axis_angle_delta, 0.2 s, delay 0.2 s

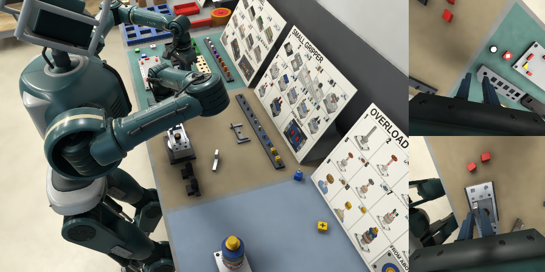R 272 58 100, 0 0 -100, 100 1 0, 15. L 390 315 110, 0 1 -100, -37 93 1, 25. Base. Camera 200 -889 938, 14 71 -69, 96 -26 -7

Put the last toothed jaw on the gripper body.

right position: 1.4 -7.5 2.8; rotation: -0.71 0.66 -0.27 0.1; gripper: 2.2
left position: 0.2 -4.8 -0.5; rotation: 0.00 0.00 1.00 28.6
